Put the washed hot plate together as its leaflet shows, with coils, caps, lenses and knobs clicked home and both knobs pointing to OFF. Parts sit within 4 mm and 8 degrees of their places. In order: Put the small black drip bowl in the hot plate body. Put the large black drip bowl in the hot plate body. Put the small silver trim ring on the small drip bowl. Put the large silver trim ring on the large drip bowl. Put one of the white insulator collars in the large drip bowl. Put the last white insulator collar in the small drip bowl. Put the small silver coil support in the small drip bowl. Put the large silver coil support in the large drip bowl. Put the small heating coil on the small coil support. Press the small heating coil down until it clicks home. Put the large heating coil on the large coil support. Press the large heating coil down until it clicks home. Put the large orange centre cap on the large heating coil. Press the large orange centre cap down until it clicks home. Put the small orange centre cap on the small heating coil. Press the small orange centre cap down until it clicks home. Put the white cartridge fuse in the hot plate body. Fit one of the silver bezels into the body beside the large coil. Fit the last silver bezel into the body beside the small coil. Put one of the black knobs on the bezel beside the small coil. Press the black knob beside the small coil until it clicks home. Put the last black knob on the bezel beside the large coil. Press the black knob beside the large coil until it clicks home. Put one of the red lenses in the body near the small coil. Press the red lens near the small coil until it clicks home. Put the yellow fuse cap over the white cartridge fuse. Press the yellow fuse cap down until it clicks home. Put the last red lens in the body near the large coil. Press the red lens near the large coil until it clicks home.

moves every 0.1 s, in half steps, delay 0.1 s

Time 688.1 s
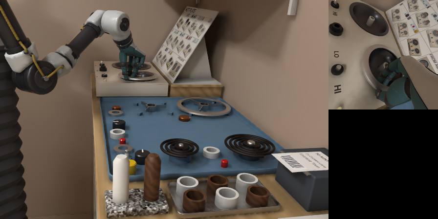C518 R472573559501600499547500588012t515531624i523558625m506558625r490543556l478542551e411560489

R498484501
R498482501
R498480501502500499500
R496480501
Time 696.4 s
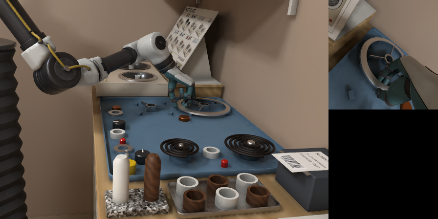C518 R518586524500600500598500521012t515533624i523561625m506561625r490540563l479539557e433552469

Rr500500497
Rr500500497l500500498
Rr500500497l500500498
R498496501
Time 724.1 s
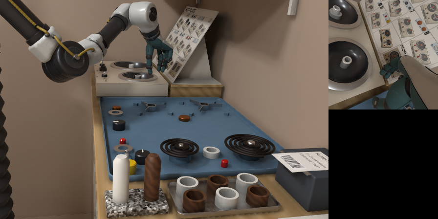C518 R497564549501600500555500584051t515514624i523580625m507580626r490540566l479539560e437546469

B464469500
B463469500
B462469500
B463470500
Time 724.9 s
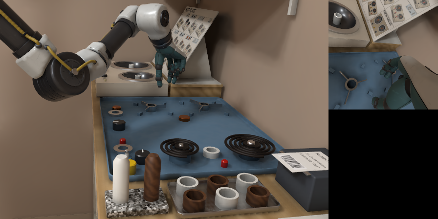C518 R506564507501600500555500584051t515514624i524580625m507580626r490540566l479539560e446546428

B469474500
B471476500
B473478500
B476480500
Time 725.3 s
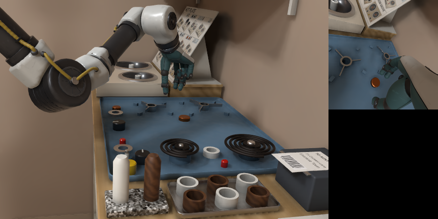C518 R510564490501600500555500584051t515514624i524580625m507580626r490540566l479539560e450546412

B478481500
B481484500
B484487500
B487489500
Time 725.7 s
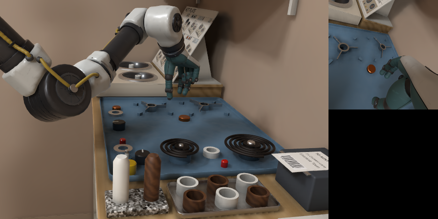C518 R513564478501600500555500584051t515514624i523580625m507580626r490540566l479539560e452546401

B490492500
B494494500
hold
hold
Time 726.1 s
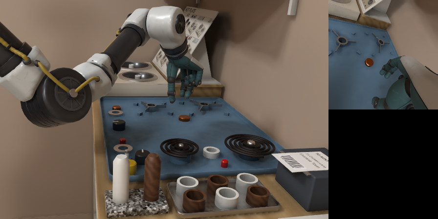C518 R514564473501600500555499584051t515514624i523580625m507580626r490540566l479539560e453546397

hold
hold
hold
hold
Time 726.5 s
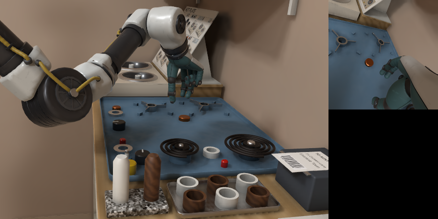C518 R514564474501600499555500584051t515514624i523580625m507580626r490540566l479539560e453546397

R504500484500498500500
R513504472500494500500
R524508452500486500500
R532512437500478500500
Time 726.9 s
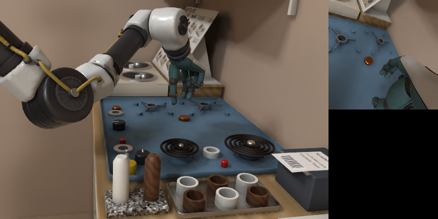C518 R516565470501600500552500585051t515514624i524580625m507580626r490540566l479539560e457544390

R539516423500472500500
R543520415501470502500
R545522415501470502500
R545524417502470501500
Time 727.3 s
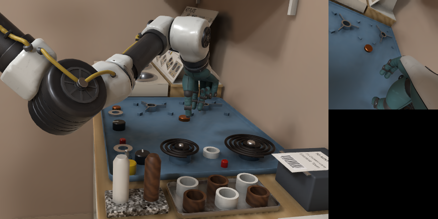C518 R526570453500600499532500595051t515514624i524580625m507580626r490540566l479539560e466535372

R539528425502472499500
R532532437500476500500
R518532460500482500500
R507528481500490500500
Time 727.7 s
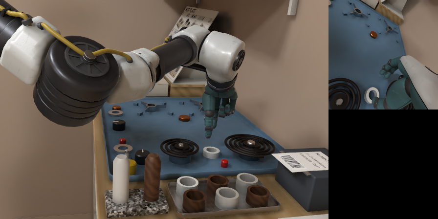C518 R533576441500600500517500598051t515514624i524580625m507580626r490540566l479539560e470528365

R500518494500496500500
hold
hold
hold
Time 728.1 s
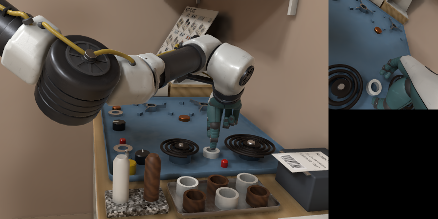C518 R534579440500600500514500599051t515514624i524580625m507580626r490540566l479539560e470529365

R497508503
R497518505498500501500
R497526503
R496524501t500506500i500495500m500495500
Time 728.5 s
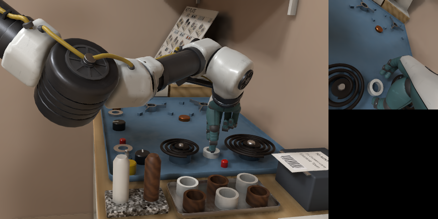C518 R534583440500600500514500599051t515514624i523580625m507580626r490540566l479539560e469531368

R498520501
R498514501i500495500m500495500
R496508501t500504500i500495500m500494500
R496504499t500504500i500495500m500494500
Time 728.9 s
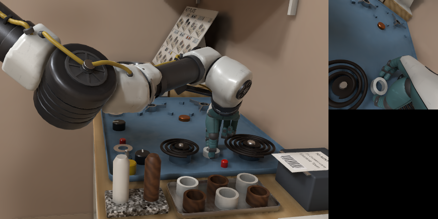C518 R534587440500600500514500599039t515520624i523574625m507574626r490540566l479539560e468533370

R498500499i500495500m500494500
Rt500504500i500495500m500497500
Rt500499500i500495500m500500499
Rt500505499i500498499m500497499r500500499
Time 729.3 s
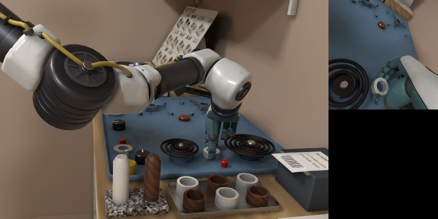C518 R534587440500600500514501599034t515520625i524570626m507570626r490540566l479539560e468533370

Rt501511498i499497499m500494498r500500497l501501498
Rt501515497i499496499
Rt501511498i500496499r500500497l501500497
Rt500511498i500495499r500500497l500500497
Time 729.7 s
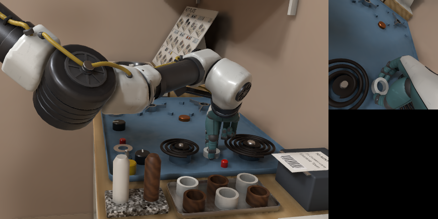C518 R534587440500600499514501599032t516522624i524570625m507569625r490540563l479540558e468533370

Rm499494498r500500497
Rr500500497l500500498
Rr500500497l500501498
R498488499t500512498l500501498
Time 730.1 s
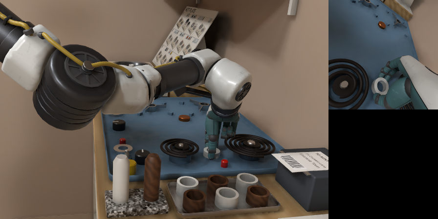C518 R534587440500600500514501599032t515522624i524569625m506569625r490540560l479540554e468533370

R498474499r500501498l500501498
R498460501l500501498
R496454501
R494450502i499495499m500493498r499501499l500501498
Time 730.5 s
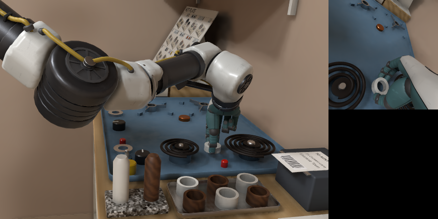C518 R534581440500600499514501599032t516522624i524569625m506569625r491541558l478541552e469530368

R493448504
R483450519
R464460543r500501499
R447474564
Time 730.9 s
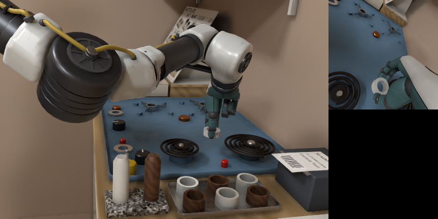C518 R531573444500600499514501599032t515522624i524569625m506569625r490542557l478542551e470529366

R441488572
R447496564
R460498549
R475498530
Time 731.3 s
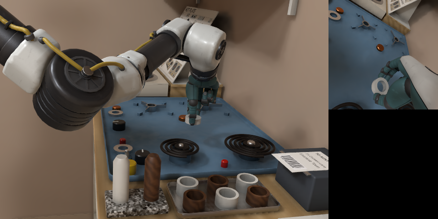C518 R520572456500600499514501599032t515522624i524569625m506569625r490542556l478542551e465536375

R487496514
hold
hold
hold
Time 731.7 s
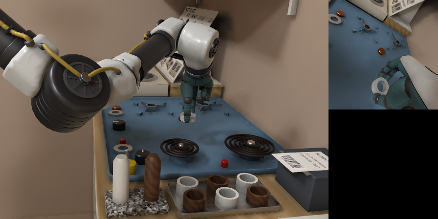C518 R519572458500600499514501599032t515522624i524569625m506569625r490542556l478542551e465537377

B502501500
B507503500
B515506500
B523510500
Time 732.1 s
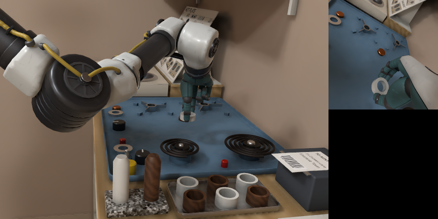C518 R519571460500600500514500599032t515522624i524569625m506569625r490542556l478542551e465537380

B530513501
R498500509 B535516501
B540518500
B544519500
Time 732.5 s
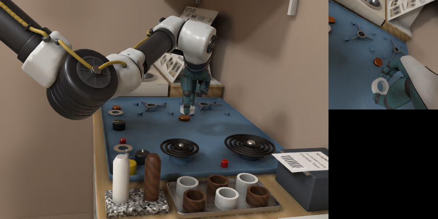C518 R520571481500600500514500599032t515522624i524569625m506569625r490542556l478542551e466537397

B545519501
B545520501
B544519501
B542518500
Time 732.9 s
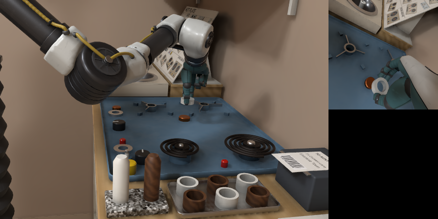C518 R522572501500600499514501599032t515522624i524569625m506569625r490542556l478542551e468537418

B539517500
B534515500
B528512501
B521509501
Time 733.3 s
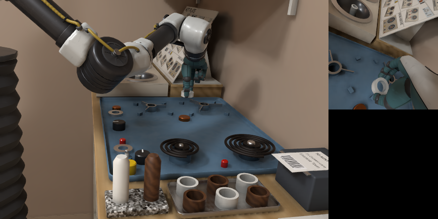C518 R523572518500600499514501599032t515522624i524569625m506569625r490542556l478542551e469537435

B513506500
B506503500
hold
hold
